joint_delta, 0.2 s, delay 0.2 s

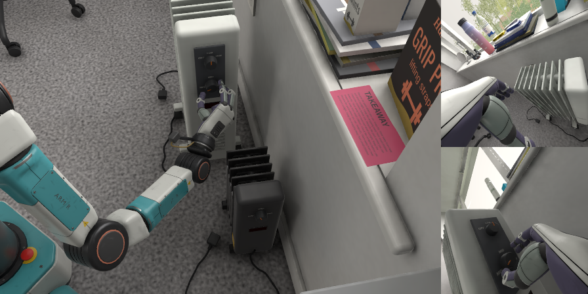R joints 21 29 -6 83 12 33 82, 647 -285 471, 71 71 0, 61 -62 50, 44, tips 15 18 122, 23 79 123, 6 76 123, -8 31 78, -18 32 70. L joints 112 13 -57 104 53 -115 70, 624 -34 787, 0 0 -100, -100 0 0, 93, tips 15 10 122, 21 -103 119, 4 -105 123, -13 -106 119, -28 -102 98. Torso joints 27. Camera 44 -744 1275, 47 34 -82, 58 -82 -1

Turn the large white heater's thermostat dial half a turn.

R517490492489495498493482t500508500i500488500m500488500r500500499l500500500
